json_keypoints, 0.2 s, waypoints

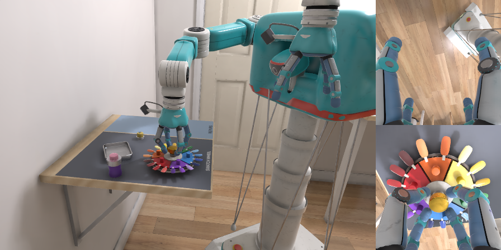R 522 5 56, 0 0 -100, -100 -6 0, 36, tips 0 -25 123, 25 0 123, 0 24 123, -25 0 123. L 323 238 264, -1 0 -100, 0 -100 0, 126, tips 0 73 123, 73 0 123, 0 -73 123, -73 0 123. Base. Camera 750 584 383, -39 -84 -38, -91 41 3
{"right": {"points": [521.9, 5.6, 176.2, 549.8, 6.6, 56.2, 494.0, 3.4, 56.2], "thumb": [0.0, -25.0, 123.3], "index": [24.6, 0.0, 123.3], "middle": [0.0, 24.3, 123.1], "ring": [-24.5, 0.0, 123.0]}, "left": {"points": [324.0, 238.6, 384.5, 323.4, 164.9, 264.9, 323.4, 311.0, 264.1], "thumb": [0.0, 72.7, 123.1], "index": [72.8, 0.0, 123.1], "middle": [0.0, -72.8, 123.1], "ring": [-72.8, 0.0, 123.1]}, "base": [0.0, 0.0, 0.000]}

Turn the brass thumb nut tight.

{"right": {"points": [521.5, 5.2, 176.2, 545.4, 20.1, 56.2, 497.9, -10.5, 56.2], "thumb": [0.0, -25.1, 123.5], "index": [24.7, 0.0, 123.3], "middle": [0.0, 24.4, 123.1], "ring": [-23.9, 0.0, 123.1]}, "left": {"points": [324.1, 238.0, 383.6, 324.0, 164.9, 263.6, 324.0, 311.0, 263.6]}, "base": [-0.5, 0.0, 0.000]}
